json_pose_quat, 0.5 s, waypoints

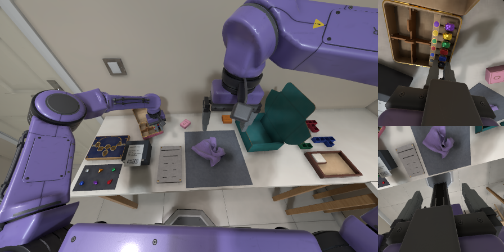R 348 -88 380, 0 0 -100, 0 -100 0, 94. L 594 195 40, 0 0 -100, 44 -90 0, 15. Base. Camera 127 2 644, 63 2 -78, 3 -100 0
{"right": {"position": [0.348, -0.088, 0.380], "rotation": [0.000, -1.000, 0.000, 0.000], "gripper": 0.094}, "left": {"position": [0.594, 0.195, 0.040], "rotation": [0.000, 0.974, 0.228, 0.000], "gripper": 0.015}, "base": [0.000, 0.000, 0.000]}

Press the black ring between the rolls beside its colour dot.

{"left": {"gripper": 0.030}}
